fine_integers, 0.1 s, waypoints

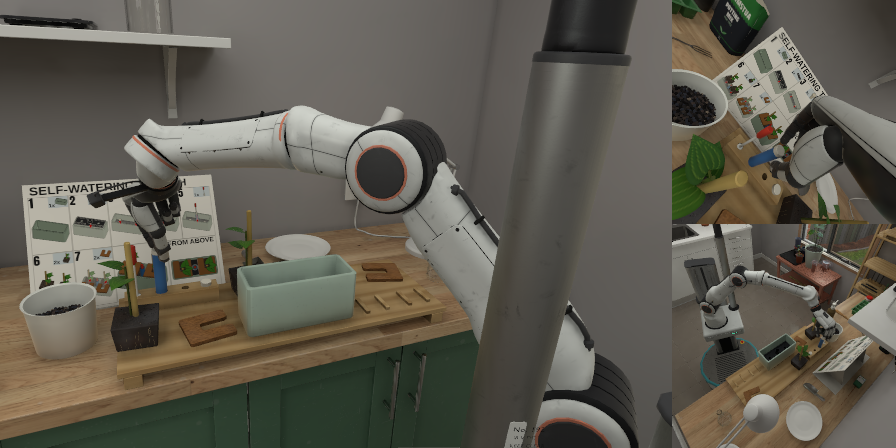R 554 636 179, 22 -10 -97, 79 60 12, 21, tips 21 36 177, 21 96 178, 9 62 105, -14 57 94, -30 56 84. Base. Camera -339 318 579, 93 -6 -35, -5 -100 5
55358,63642,17879,13061,25890,175,2145,2110,3641,17654,2141,9624,17761,923,6208,10526,-1405,5678,9369,-3048,5558,8431,0,0,0

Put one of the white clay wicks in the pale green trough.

55381,63573,17851,13073,25968,264,1350,2110,4241,17654,2141,9324,17761,914,6200,10528,-1389,5693,9340,-3020,5557,8434,-5,-12,0
